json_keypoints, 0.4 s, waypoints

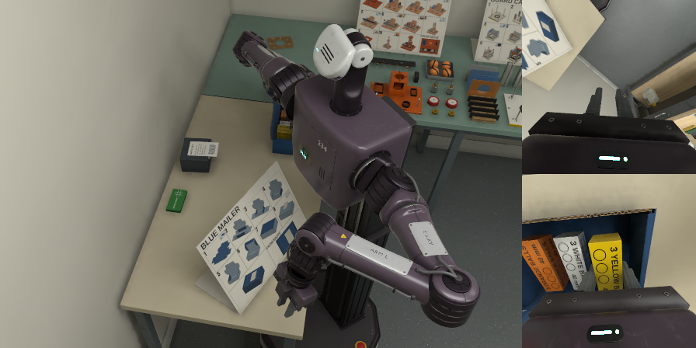R -147 -502 886, 9 -6 -99, 62 78 0, 41. L 370 251 1187, 24 0 -97, 0 100 0, 24. Base. Camera 720 734 2382, -33 -56 -76, -87 50 0
{"right": {"points": [-157.2, -494.9, 1005.3, -165.8, -526.5, 885.8, -127.9, -478.4, 886.1]}, "left": {"points": [341.2, 251.1, 1302.9, 370.2, 272.8, 1186.4, 370.3, 228.3, 1186.6]}, "base": [0.0, 0.0, 0.000]}

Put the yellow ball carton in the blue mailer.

{"right": {"points": [-156.0, -496.4, 966.1, -168.7, -532.9, 846.6, -122.7, -474.6, 846.9]}, "left": {"points": [340.7, 251.1, 1303.0, 369.9, 272.8, 1186.5, 370.0, 228.4, 1186.7]}, "base": [0.1, 0.0, 0.000]}
